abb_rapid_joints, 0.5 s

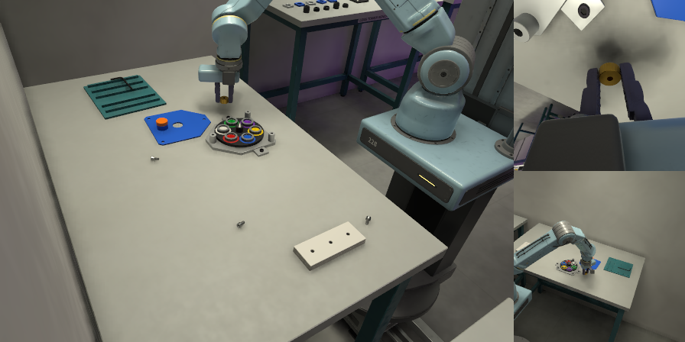R joints 58 46 29 101 -44 49 -87, 470 -333 37, 0 0 -100, 88 -48 0, 22. Torso joints 529. Base. Camera 924 502 543, -44 -65 -62, -85 52 6
MoveAbsJ [58.5,45.9,28.9,100.7,-44.5,48.5,-86.9], vmax, fine, tool0;
g_MoveTo 22.2;
Set_torso [529.4];
Set_base [0.0,0.0,0.0];

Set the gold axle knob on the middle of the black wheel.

MoveAbsJ [51.6,39.7,32.3,107.6,-44.1,48.4,-84.7], vmax, fine, tool0;
g_MoveTo 11.8;
